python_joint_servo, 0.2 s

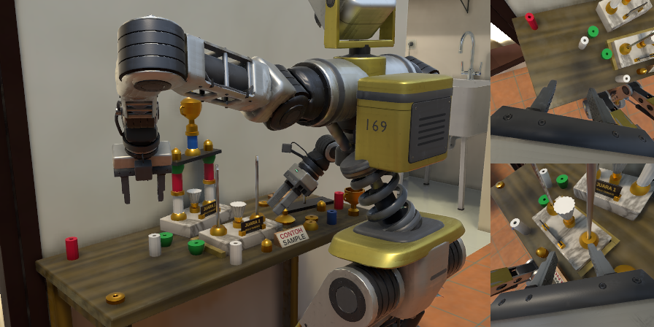R joints 24 53 -62 130 36 -46 11, 338 -64 85, 36 60 -71, 86 -52 0, 56. L joints 37 112 -54 137 91 -42 3, 317 341 206, 37 -21 -91, -48 -88 0, 56. Torso joints 366. Base. Camera -617 893 532, 72 -65 -24, -67 -74 -1
right.servo_j([0.418, 0.924, -1.084, 2.268, 0.635, -0.805, 0.200])
right.gripper.move(0.056)
left.servo_j([0.646, 1.957, -0.935, 2.395, 1.584, -0.741, 0.048])
left.gripper.move(0.056)
torso.move(0.366)
base.move(0.000, 0.000, 0.000)

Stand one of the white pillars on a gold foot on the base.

right.servo_j([0.398, 0.808, -1.118, 2.344, 0.483, -0.955, 0.312])
left.servo_j([0.644, 1.955, -0.937, 2.394, 1.580, -0.739, 0.049])
torso.move(0.367)
